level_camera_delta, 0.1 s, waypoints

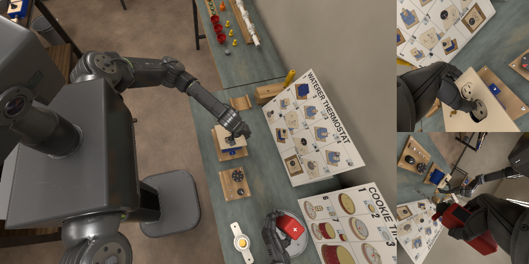R 213 662 -2, 66 26 71, -73 0 68, 36, tips 19 10 104, 17 59 106, 2 57 106, -10 55 102, -24 83 88. L 129 860 341, -24 97 -1, -95 -24 -19, 63, tips 13 -3 104, 17 -78 105, 3 -78 105, -11 -78 102, -24 -83 88. Base. Camera 953, -5 92 40, 100 6 0

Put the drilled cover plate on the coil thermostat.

R500500500500500500486t496528493i500486496m501491496r500497499l500500500 L500499500500500500501t500501500i500499500m500499500r500499500l501500500 B500500500
